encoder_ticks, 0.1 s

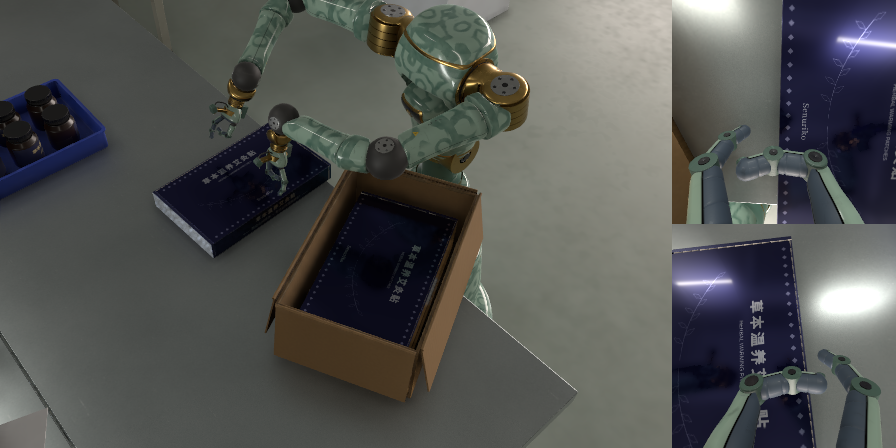R joints 102 82 -117 109 -118 41 -50, 427 -343 105, 56 3 -83, 3 -100 -1, 2, tips 0 19 70, 0 32 97. L joints 84 -10 -90 70 -117 85 -7, 422 -147 106, 27 0 -96, 3 -100 0, 2, tips 0 -19 63, 0 -32 97. Torso joints 336. Camera 1057 797 1261, -44 -49 -75, -76 65 1
3214,2978,714,3292,705,2516,1475,2,0,19,70,0,32,97,3005,1938,1023,2843,719,3018,1964,2,0,-19,63,0,-32,97,336

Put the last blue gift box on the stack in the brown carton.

3206,2978,712,3263,726,2487,1421,2,0,19,69,0,32,96,2998,1912,1020,2809,718,3015,1972,2,0,-19,63,0,-31,97,336
